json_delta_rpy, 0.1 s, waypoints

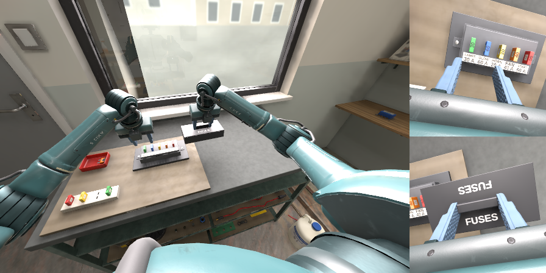R 581 -210 165, 37 -3 -93, -8 -100 0, 59. L 594 43 143, 33 -3 -94, -9 -100 0, 50. Base. Camera 109 -32 505, 72 -29 -62, -37 -93 0

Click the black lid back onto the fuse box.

{"right": {"position": {"x": 15.5, "y": 75.7, "z": -0.7}, "rotation": {"roll": 0.5, "pitch": -0.1, "yaw": -0.4}, "grip": 0.45}, "left": {"position": {"x": -13.8, "y": 72.5, "z": 11.9}, "rotation": {"roll": -0.1, "pitch": 0.3, "yaw": -0.7}}, "base": {"forward": -0.1, "left": 0.4, "turn_left": 0.0}}
